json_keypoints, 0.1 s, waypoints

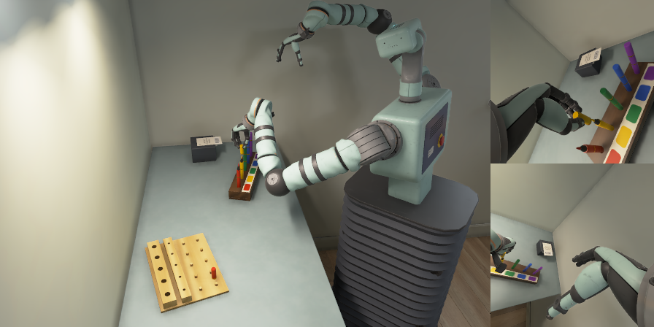R 490 20 496, 0 0 -100, 100 0 0, 81, tips 13 -10 103, 18 89 104, 3 90 105. L 579 207 193, 0 0 -100, -99 -12 0, 7, tips 13 -27 104, 21 -47 106, 6 -46 106. Base. Camera -313 1270 934, 55 -66 -51, -78 -63 -2
{"right": {"points": [490.0, 19.8, 615.6, 439.9, 19.8, 495.5, 540.5, 19.7, 495.7], "thumb": [12.6, -10.3, 103.3], "index": [17.8, 89.0, 104.3], "middle": [3.4, 89.6, 105.3]}, "left": {"points": [579.0, 206.3, 312.8, 565.2, 205.1, 192.9, 592.1, 208.5, 192.8], "thumb": [12.6, -26.8, 104.2], "index": [20.6, -46.6, 105.7], "middle": [5.6, -46.3, 105.7]}, "base": [0.0, 0.0, 0.000]}

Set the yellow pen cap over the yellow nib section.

{"right": {"points": [490.2, 19.8, 615.7, 439.9, 20.1, 495.7, 540.5, 20.0, 495.7]}, "left": {"points": [579.3, 204.6, 311.4, 569.3, 203.3, 191.4, 589.1, 206.0, 191.4], "thumb": [13.5, -34.3, 102.0], "index": [19.5, -42.6, 104.3], "middle": [5.1, -42.9, 103.7]}, "base": [0.1, 0.5, -0.001]}
